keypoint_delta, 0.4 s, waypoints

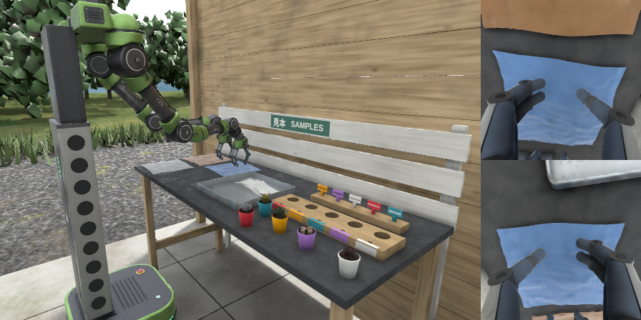R -3 458 1715, -1 100 0, -82 -1 -57, 45, tips 0 -32 145, 12 31 147, -12 31 147. L -96 457 1867, 0 100 0, 83 0 56, 46, tips 0 32 145, 12 -31 147, -12 -31 146. Base. Camera 1320, 0 25 97, 100 1 0

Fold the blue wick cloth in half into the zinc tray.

R500538499505499504498500499t500500500i500501500m500500500 L500538501498501498505501504t500500500i500500500m500501499 B500500500
